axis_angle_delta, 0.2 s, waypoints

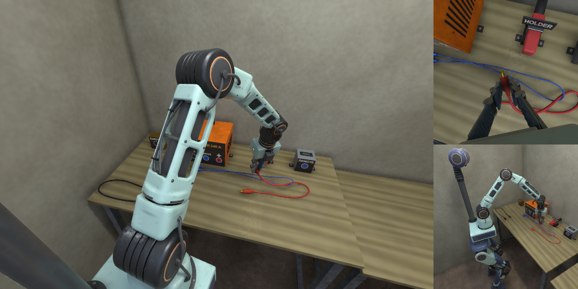R 563 -109 87, 19 15 -97, 61 -79 0, 20. Base. Camera -96 -191 700, 74 31 -60, 38 -93 -1

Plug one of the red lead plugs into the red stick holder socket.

position: 1.6 -1.5 -0.9; rotation: -0.03 -0.03 -1.00 15.8; gripper: 0.0
base: 0.0 0.0 0.0
